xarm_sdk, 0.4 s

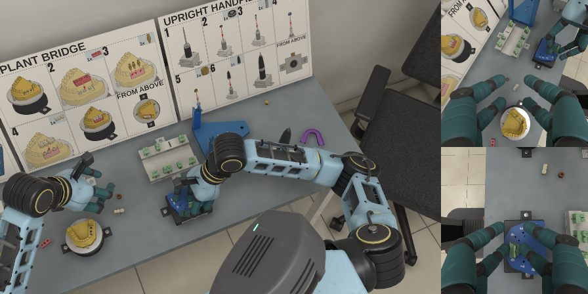R 393 8 872, 0 45 -89, 100 0 0, 23, tips 19 -20 131, 19 20 131, -19 14 133, -19 -14 133. L 456 188 996, 24 -52 -82, -90 -43 0, 24, tips 19 20 131, 19 -20 131, -19 -20 131, -19 20 131. Base. Camera -30 177 2032, 41 -23 -88, -40 -92 6
right.set_servo_cartesian([393.0, 8.1, 872.0, -179.8, -26.9, 90.1])
right.set_gripper_position(179)
right.move_thumb(18.6, -20.1, 131.0)
right.move_index(18.6, 19.5, 131.0)
right.move_middle(-18.6, 13.8, 132.9)
right.move_ring(-18.6, -13.9, 132.9)
left.set_servo_cartesian([456.0, 188.3, 995.9, -179.9, -34.8, -64.9])
left.set_gripper_position(183)
left.move_thumb(18.6, 20.3, 131.2)
left.move_index(18.6, -20.0, 131.2)
left.move_middle(-18.6, -20.0, 131.2)
left.move_ring(-18.6, 20.0, 131.2)
base.move(0.0, 0.0, 0.0)

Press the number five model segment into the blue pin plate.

right.set_servo_cartesian([393.1, 8.4, 862.1, -179.8, -26.9, 90.1])
right.set_gripper_position(180)
right.move_index(18.6, 19.9, 131.1)
right.move_middle(-18.6, 8.5, 131.3)
right.move_ring(-18.6, -8.7, 131.3)
left.set_servo_cartesian([456.0, 188.4, 995.9, -179.9, -34.8, -64.9])
left.set_gripper_position(184)
left.move_thumb(18.6, 20.3, 131.5)
left.move_index(18.6, -20.3, 131.3)
left.move_middle(-18.6, -20.3, 131.3)
left.move_ring(-18.6, 20.3, 131.3)
base.move(0.0, -0.1, 0.0)
